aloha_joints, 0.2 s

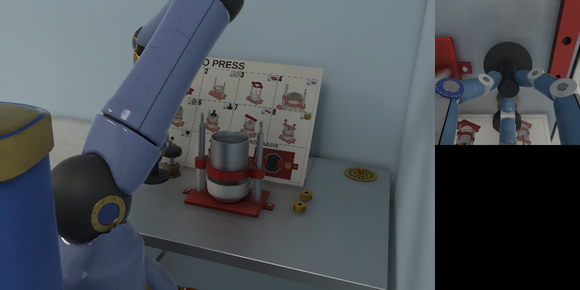R joints -141 -41 -117 102 -41 64 -11, 515 45 93, 0 0 -100, 65 76 0, 17, tips 0 -16 146, 15 9 147, -14 8 146. Torso joints 541. Base. Camera -443 -235 510, 92 13 -37, 15 -99 3
[-2.463, -0.720, -2.042, 1.775, -0.718, 1.112, -0.191, 0.12, 0.000, -0.016, 0.146, 0.015, 0.009, 0.147, -0.014, 0.008, 0.146, 0.541, 0.000, 0.000, 0.000]

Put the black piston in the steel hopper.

[-2.295, -0.617, -1.924, 1.794, -0.627, 1.190, -0.293, 0.02, 0.000, 0.005, 0.134, -0.011, -0.007, 0.128, 0.011, -0.006, 0.128, 0.541, 0.000, 0.000, 0.000]
